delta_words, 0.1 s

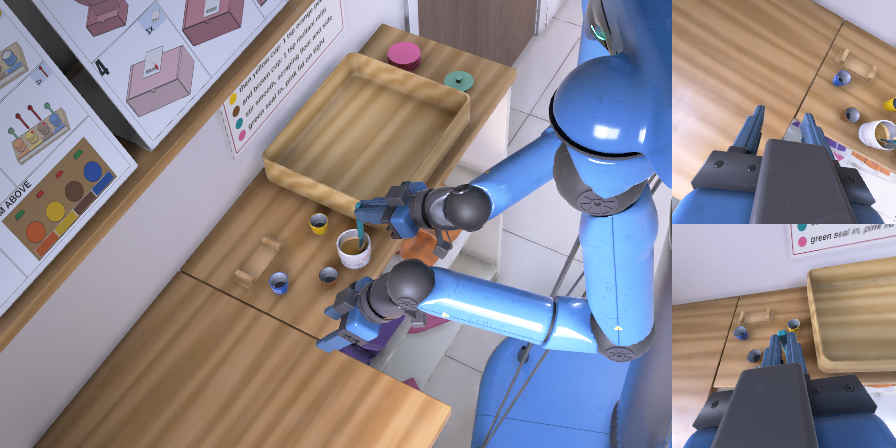R -82 1415 1105, -79 47 39, 45 0 89, 11. L -147 1436 874, -63 76 14, 22 0 98, 54. Base. Camera 1554, -8 79 60, 100 10 0

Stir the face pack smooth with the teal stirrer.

R left 21 away 13 tipaway 0 close 11 L right 0 B500500500
